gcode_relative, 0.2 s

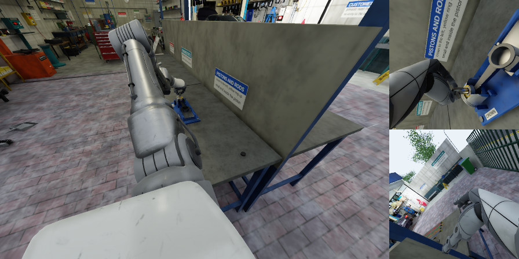R 582 37 498, 32 92 -22, 93 -35 -11, 104, tips 9 -10 133, 25 112 135, 7 113 135, -11 113 131. L 267 973 118, 5 58 -81, -100 -3 -8, 3, tips 16 -38 134, 18 -64 135, 7 -48 67, -11 -47 60. Base. Head 71 40. Camera 81 83 535, 24 72 -65, 95 -32 0

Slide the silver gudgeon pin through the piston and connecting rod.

T2 G91 G1 X0.2 Y-0.1 Z-7.1 A0.0 B0.0 C0.0 S0.0
